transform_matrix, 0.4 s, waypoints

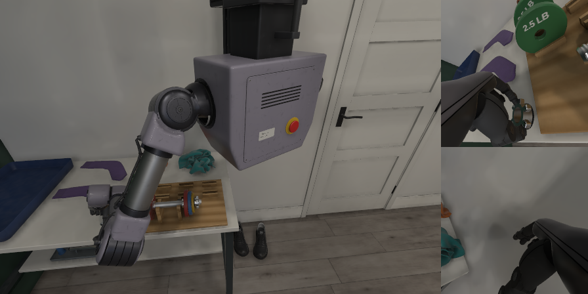R 498 -312 1231, 22 -6 -97, 97 11 21, 96, tips 15 -12 123, 26 105 124, 5 106 125, -16 106 122, -40 102 103. L 370 491 871, -9 22 -97, -100 2 9, 20, tips 14 -21 124, 22 -69 125, 5 -44 64, -12 -42 56, -27 -39 52. Base. Camera -424 364 1590, 75 -43 -51, -51 -86 -2
right matrix: -0.094 0.971 0.220 0.498 0.992 0.109 -0.056 -0.312 -0.078 0.213 -0.974 1.231; gripper: 0.096; thumb: 0.015 -0.012 0.123; index: 0.026 0.105 0.124; middle: 0.005 0.106 0.125; ring: -0.016 0.106 0.122; little: -0.040 0.102 0.103
left matrix: -0.039 -0.995 -0.087 0.370 -0.975 0.019 0.219 0.491 -0.217 0.093 -0.972 0.871; gripper: 0.020; thumb: 0.014 -0.021 0.124; index: 0.022 -0.069 0.125; middle: 0.005 -0.044 0.064; ring: -0.012 -0.042 0.056; little: -0.027 -0.039 0.052
base: 0.000 0.000 0.000

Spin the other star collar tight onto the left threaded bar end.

right matrix: -0.094 0.971 0.220 0.498 0.992 0.109 -0.056 -0.312 -0.079 0.213 -0.974 1.232
left matrix: -0.020 -0.964 -0.263 0.372 -0.999 0.030 -0.037 0.477 0.043 0.262 -0.964 0.890; gripper: 0.006; thumb: 0.019 -0.057 0.111; index: 0.019 -0.034 0.110; middle: 0.005 -0.045 0.062; little: -0.027 -0.040 0.051
